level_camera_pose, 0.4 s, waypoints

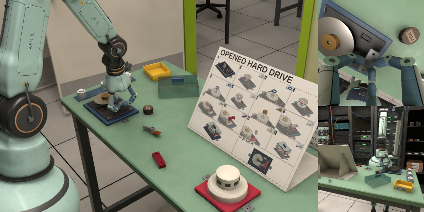R -186 703 1181, -4 99 14, 60 14 -79, 21, tips 0 -23 133, 14 10 131, -13 10 131. Base. Camera 748, -3 51 86, 100 6 0
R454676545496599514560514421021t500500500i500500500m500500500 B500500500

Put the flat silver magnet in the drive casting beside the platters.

R453677545496599514560514421006t500505497i500498500m501497499
